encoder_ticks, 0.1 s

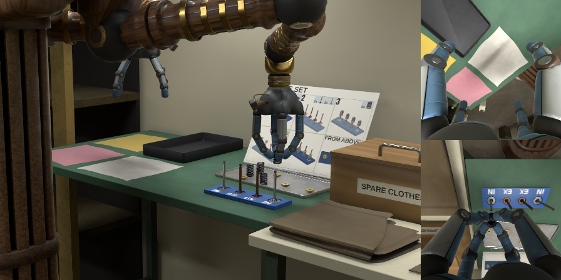R joints 79 101 -102 127 91 -73 2, 511 -412 984, 0 -1 -100, 71 70 0, 19, tips 0 -19 179, 20 0 178, 0 19 179, -18 0 179. L joints -60 92 81 119 -95 -97 31, 586 199 1095, 0 0 -100, 0 -100 0, 195, tips 0 110 179, 110 0 179, 0 -110 179, -110 0 179. Torso joints 330. Base. Camera -951 -1441 1377, 74 64 -20, 66 -75 0
2948,3200,883,3494,3084,1212,2071,19,0,-19,179,20,0,178,0,19,179,-18,0,179,1361,3091,2975,3404,964,947,2395,195,0,110,179,110,0,179,0,-110,179,-110,0,179,330,0,0,2048

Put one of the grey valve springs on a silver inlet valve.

2953,3193,873,3502,3074,1214,2075,4,0,-12,175,9,0,172,0,8,173,-6,0,173,1361,3091,2976,3403,964,947,2396,195,0,110,179,110,0,179,0,-110,179,-110,0,179,330,0,0,2048
